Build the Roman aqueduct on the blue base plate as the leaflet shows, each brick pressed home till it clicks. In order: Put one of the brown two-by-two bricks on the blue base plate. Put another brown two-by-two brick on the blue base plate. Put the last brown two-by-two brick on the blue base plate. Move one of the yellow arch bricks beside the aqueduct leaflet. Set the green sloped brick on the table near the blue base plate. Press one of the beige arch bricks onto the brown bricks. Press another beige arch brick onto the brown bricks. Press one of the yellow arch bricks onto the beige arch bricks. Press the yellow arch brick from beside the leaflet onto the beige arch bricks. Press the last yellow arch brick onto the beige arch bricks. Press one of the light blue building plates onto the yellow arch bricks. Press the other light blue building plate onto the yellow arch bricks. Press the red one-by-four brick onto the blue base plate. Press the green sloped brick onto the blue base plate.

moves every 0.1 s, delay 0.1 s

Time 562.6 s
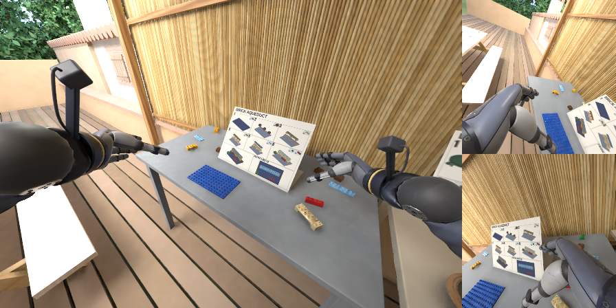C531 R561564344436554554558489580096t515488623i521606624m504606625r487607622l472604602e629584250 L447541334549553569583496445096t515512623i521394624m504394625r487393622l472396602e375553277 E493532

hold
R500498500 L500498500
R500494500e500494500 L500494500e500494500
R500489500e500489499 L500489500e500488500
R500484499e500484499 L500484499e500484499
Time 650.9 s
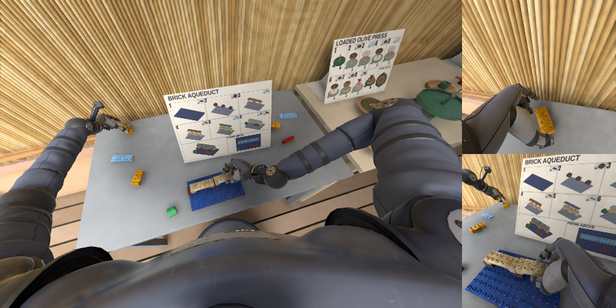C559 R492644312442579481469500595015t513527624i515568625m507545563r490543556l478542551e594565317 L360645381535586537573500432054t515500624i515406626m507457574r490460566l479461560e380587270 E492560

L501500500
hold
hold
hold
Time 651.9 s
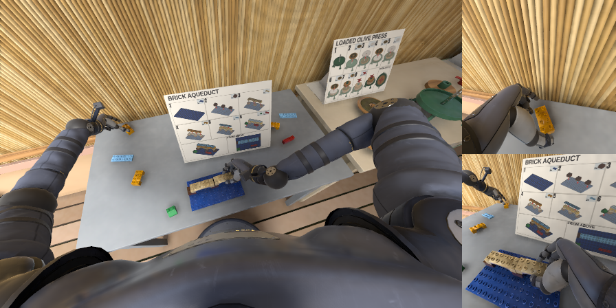C559 R492644311442579481469500595015t514527624i515568625m507545563r490543556l478542551e594566317 L360645381535586538574500432054t515500624i515406626m507457574r490460566l479461560e380588270 E492560

R498504499
R498503500
R499502500
hold
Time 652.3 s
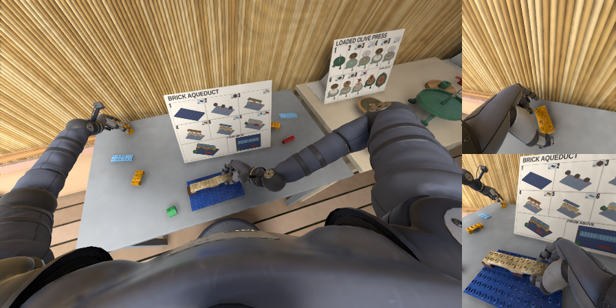C559 R492645311441579483473500596015t514527624i515568625m507545563r490543556l478542551e592568317 L360645381535586538574500432054t515500624i515406626m507457574r490460566l479461560e380588270 E492560

hold
R500503500 L501504501
R500504500 L501508502
L501512502
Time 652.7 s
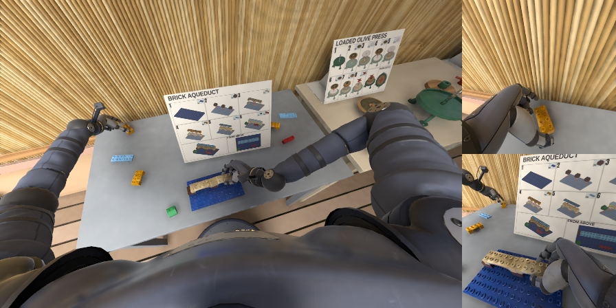C559 R491646311441579483473500596015t515527624i515568625m507545563r490543556l478542551e592568317 L361647382535586538574500432054t515500624i515406626m507457574r490460566l479461560e381588271 E492560

Rt501512497i501487497 L501515502t500496500i500503500
R500501499t500504499i500496499 L500513501t500495500i500504500
R500500499t500499500i500501500 L500507501t500495500i500504500
R500500500t500498500i501502500 L499502500t500495500i500504500
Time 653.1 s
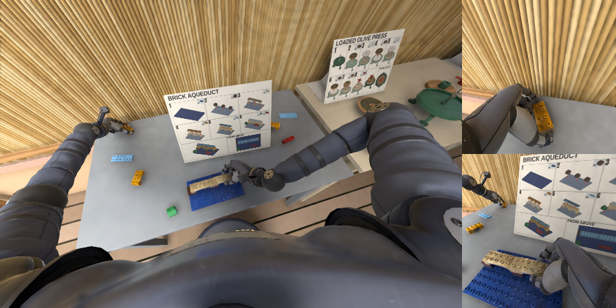C559 R491646311441579483472500596015t515526624i515568625m507545563r490543556l478542551e592568317 L361652382535586538573500432049t515497624i515409626m507457574r490460566l479461560e384590273 E492560

R500499500t500497500i500503500 Lt500495500i500504500
Rt500496500i500504500 Lt500495500i500504500
R500498500i500503500 Lt500496500i500504500
R500490500t500497500m500499505r500498503l500498504 Lt500496500i500504500
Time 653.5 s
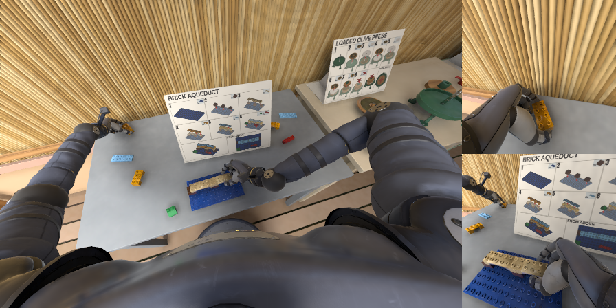C559 R491645311441579483473500596022t515522624i515573625m507545563r490543556l478542551e592568317 L361652382535586538574500432041t515491624i515414626m507457574r490460566l479461560e384590273 E492560

R501482498t500498500i500501500m500498507r500499503l500499503 Lt500498500i500502500
R504486487t500498500m500498507r500498507l501498506 Lt500491500i500509500m500500498r500500498l500499498
R507495478m499500506r500500504 Lt501484499i501515499m500500497r500500497l500500497
R505504484m499500505r500500504l500500503 Lt501483499i501517499m500500497l501500497
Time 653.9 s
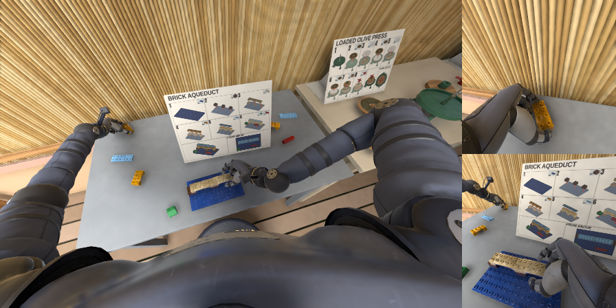C559 R493640307441579483473500596024t515520624i515574625m507543570r490541562l479540556e594565317 L361652382535586538574500432039t515490624i515415626m507457573r490460565l479461559e384590273 E492560

R502510494r500500502l500500502 Lt501482498i501518498m500500497r500500497l501500497
R500514499r500500502l500500502 Lm500500497r500500497
R500515500 Lm500500497l500500498
R501512499r500499501 Lm500500497r500500497l500500498
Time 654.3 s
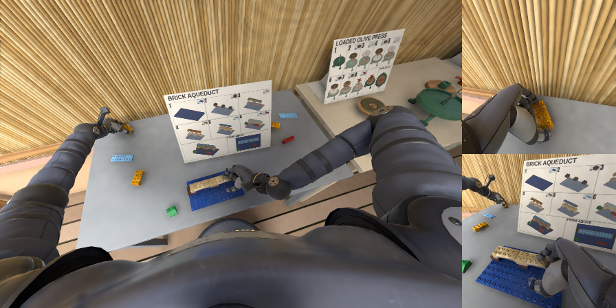C559 R493643305440579484473499596023t515519624i516572625m506543574r490541565l478539559e595569316 L361652382535586538574500432038t515489625i515416625m507457569r491460561l479461555e384590273 E492560

R501510498i498503501r500499501
R500510499 Lm500500497r500499497l500499498
Ri497503501
L500501501
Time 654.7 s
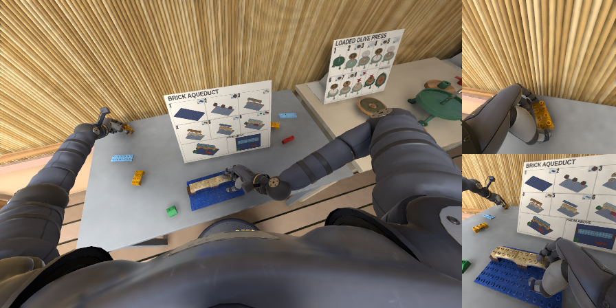C559 R493644306440578485473498596023t515519624i517572624m506543574r490540566l478539559e595571315 L361652382535586538574500432038t515489625i515416625m507457566r491460558l479460553e384590274 E492560

Ri496505502 Lm500499498r499499499l500499499
hold
Ri495505501 L499502502
Ri495506501 L499502502m500499499r500499499l500499499
hold
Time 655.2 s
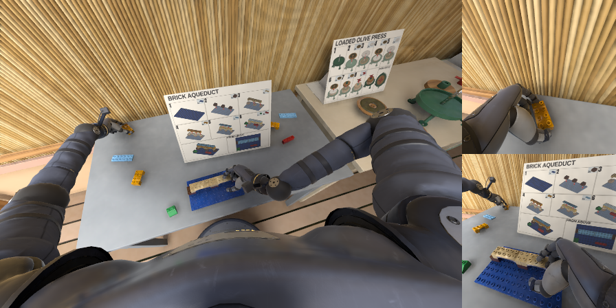C559 R493643306439578485473497596023t515519624i516572625m506543574r490540566l478539559e595571315 L361652383535586538574500432038t515489625i515416625m507456563r490458557l478459552e384590274 E492560

Ri495507501
hold
R500507499 L500496501500501500500
R500500500i495508500 L499488501500504500500
R501491501i496507500 L502480500500508500500
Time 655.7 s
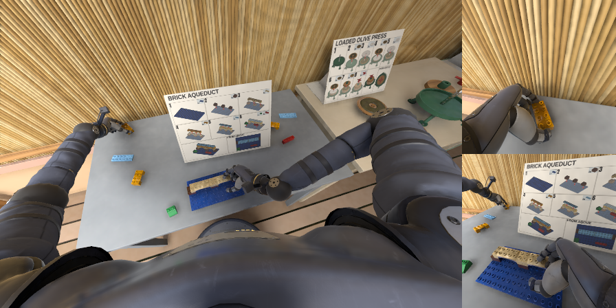C559 R493643305440578484472498596024t515519624i514574626m506543574r490540566l478539559e595570315 L361651383536586538572500431039t515489625i515416625m507455562r490458556l478458551e384590274 E492560

R502481502 L507475498500512500500
R508478504499501501500t500496500i500501499 L517476492500516500500
R520482511499502503500i502498499 L528481486500518500500
R530489517498503505500 L536488482500518500500e487496480
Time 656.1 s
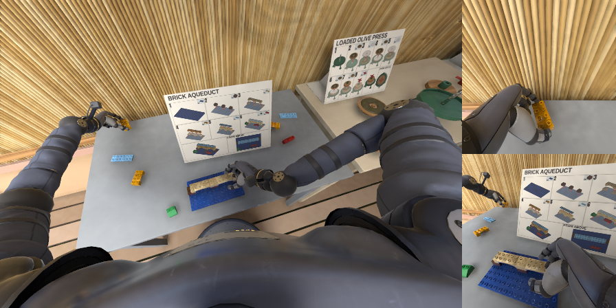C559 R496635306439578484474500596029t515518624i513580626m506543574r490540566l478539559e598565315 L366641380542586530557500418039t515489625i515416625m507455562r490458556l478458551e380587270 E492560

R535495520498503507500 L541493480500518500500
R537499521498503508500 L542496477500519499500
R537502522498504507500i500499500 L541497473500519499500
R537503521499504507500 L538498470500518499500
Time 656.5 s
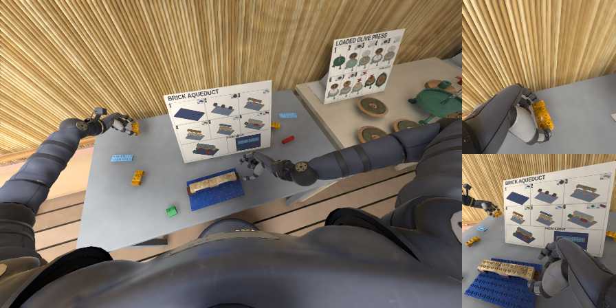C559 R509633314432572484478500598030t515516624i515579625m506543574r490540566l478539559e616558300 L382638371548586519536500407039t515489625i515416625m507455562r490458556l478458551e374586261 E492560

R537503521499504507500 L536499468499518499500
R537503522499505506500 L535499466499519499500
R536502523499505505500 L533500463500519499500
R534502523499505504500 L530501463500518499500
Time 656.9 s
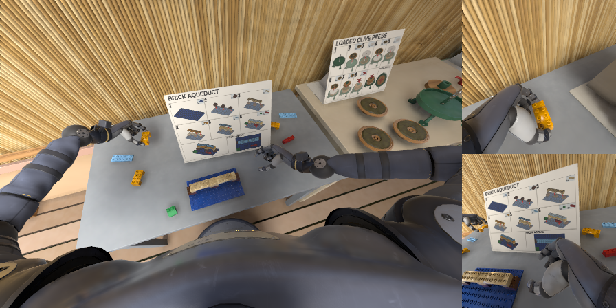C559 R527634325424564489485500599030t515516624i515578625m506543574r490540566l478539559e626558283 L400637355551586502505500400039t515489625i515416625m507455562r490458556l478458551e371585252 E492560

R531501521500505503500 L527501465500517500500
R529501521500505503500 L526500467500516500500
R531500523500506503500 L527500467499517499500
R532499525500506502500 L529499468499518499500e496495493
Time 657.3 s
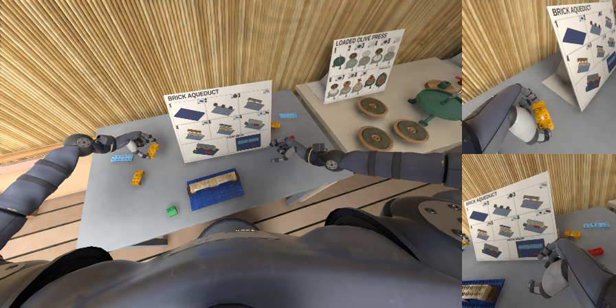C559 R542635335420560494493500600030t515516624i515578625m506543574r490540566l478539559e630557276 L413637339550586489479500402039t515489625i515416625m507455562r490458556l478458551e369583244 E492560

R532500527500507501500 L530498470500518499500
R530500529500507500500 L531497472500519499500t500482498r500499500
R526500531500507499500 L531497474499519500500
R522501534500507498500 L531497477499518500500
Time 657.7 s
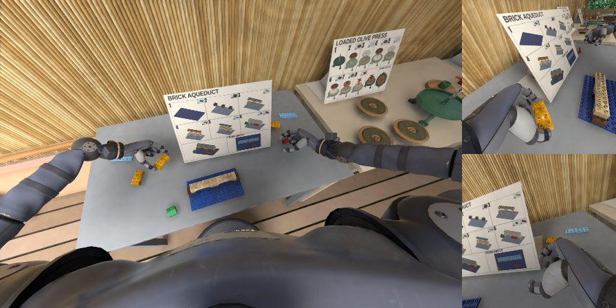C559 R554634346419559502502500600030t515516624i515578625m506543574r490540566l478539559e630555276 L424636326546586477455500411039t515489625i515416625m507455562r490458556l478458551e368582242 E492560

R518502537499506497500 L531496481500518500500
R513503539499506496500 L532495483500519500500
R507503541500506495500 L531495484499518500500
R503505541500505494500 L531495485500518499500
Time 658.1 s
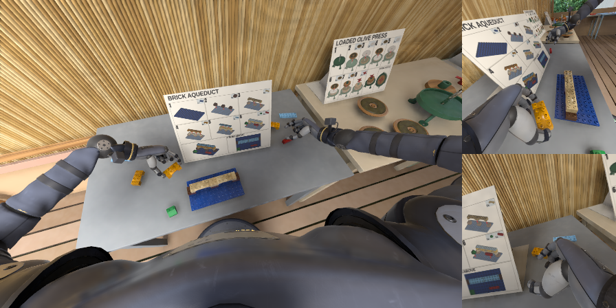C559 R562636365423563509512500599030t515516624i515578625m506543574r490540566l478539559e627556282 L440634315536586463429500429039t514489624i515416625m507455562r490457556l478458551e370585246 E492560

R500506541499505493500 L532495486500518499500
R499508539499505493500 L532495486500518500500
R499512532499504495500 L531497487500518500500
R499515523499502497500 L530500487500518500500
